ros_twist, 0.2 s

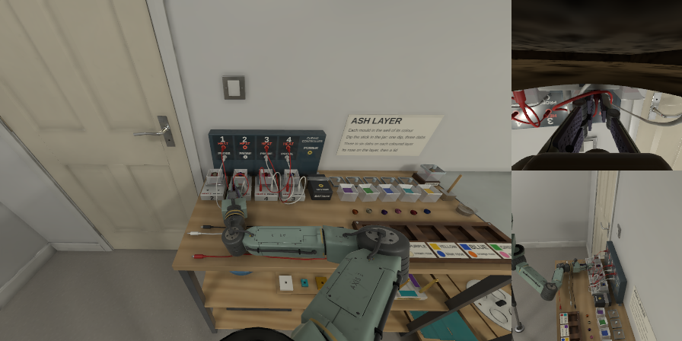R 784 101 858, 99 14 -3, -15 99 -2, 11. Base. Camera 242 1 1340, 81 1 -59, 2 -100 0

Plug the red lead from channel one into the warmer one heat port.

twist: {linear: {x: 0.000, y: 0.000, z: 0.010}, angular: {x: 0.00, y: 0.00, z: 0.00}}
gripper: {position: 0.000}
cmd_vel: {linear: {x: 0.000, y: 0.000}, angular: {z: 0.00}}
